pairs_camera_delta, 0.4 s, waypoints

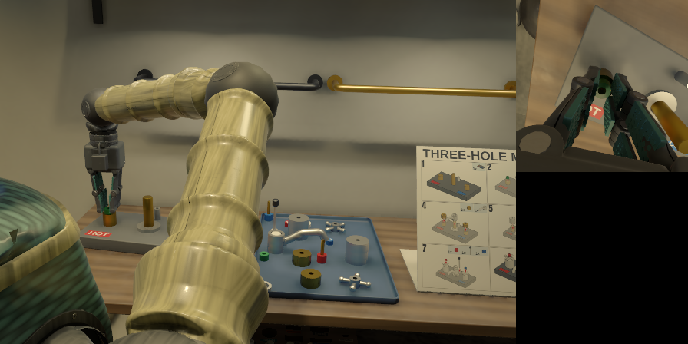R -358 73 1227, -2 95 30, 100 3 -1, 17. Base. Camera 536, 2 -95 -30

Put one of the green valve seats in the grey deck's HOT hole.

position x=+1 y=+4 z=+1 rotation rx=+0.1 ry=-0.1 rz=-0.2 grip=+11 | base forward=+0 left=+0 turn_left=+0.0
